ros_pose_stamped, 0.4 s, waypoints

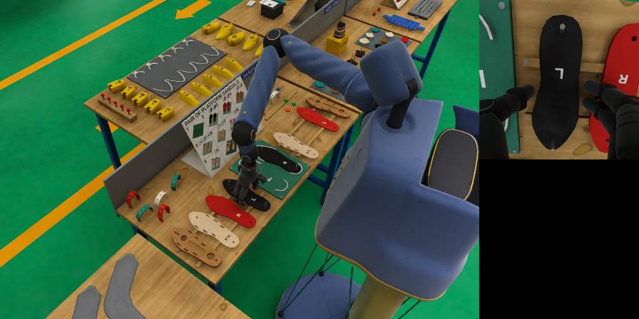R 522 -67 34, 0 0 -100, 15 99 0, 79, tips 0 -51 177, 15 50 178, -15 51 178. Base. Camera 52 930 1484, 30 -59 -74, -89 -46 0
pose: {position: {x: 0.5217, y: -0.0666, z: 0.0337}, orientation: {x: 0.077, y: 0.997, z: -0.001, w: 0.001}}
gripper: {position: 0.0792}
thumb: {thumb_x: 0.0000, thumb_y: -0.0514, thumb_z: 0.1767}
index: {index_x: 0.0152, index_y: 0.0499, index_z: 0.1783}
middle: {middle_x: -0.0152, middle_y: 0.0506, middle_z: 0.1784}
base: {forward: 0.0000, left: 0.0000, turn_left: 0.000}

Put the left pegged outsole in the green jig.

pose: {position: {x: 0.5224, y: -0.0670, z: 0.0246}, orientation: {x: 0.076, y: 0.997, z: 0.000, w: 0.002}}
gripper: {position: 0.0517}
thumb: {thumb_x: 0.0000, thumb_y: -0.0426, thumb_z: 0.1762}
index: {index_x: 0.0152, index_y: 0.0428, index_z: 0.1783}
middle: {middle_x: -0.0152, middle_y: 0.0434, middle_z: 0.1784}
